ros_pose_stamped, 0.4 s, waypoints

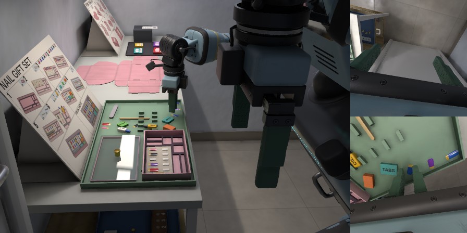R 443 -438 38, 0 0 -100, -27 -96 0, 18. L 387 261 332, 0 0 -100, 0 100 0, 110. Base. Camera 494 582 536, -5 -88 -46, -100 5 2
right_pose: {position: {x: 0.4430, y: -0.4377, z: 0.0382}, orientation: {x: 0.990, y: -0.138, z: 0.000, w: 0.000}}
right_gripper: {position: 0.0176}
left_pose: {position: {x: 0.3870, y: 0.2609, z: 0.3325}, orientation: {x: 0.000, y: 1.000, z: 0.000, w: 0.000}}
left_gripper: {position: 0.1100}
base: {forward: 0.0000, left: 0.0000, turn_left: 0.000}

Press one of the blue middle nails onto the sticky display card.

right_pose: {position: {x: 0.4393, y: -0.4334, z: 0.0403}, orientation: {x: 0.957, y: 0.292, z: 0.000, w: 0.000}}
right_gripper: {position: 0.0296}
left_pose: {position: {x: 0.3870, y: 0.2610, z: 0.3324}, orientation: {x: 0.000, y: 1.000, z: 0.000, w: 0.000}}
base: {forward: 0.0001, left: 0.0000, turn_left: 0.000}
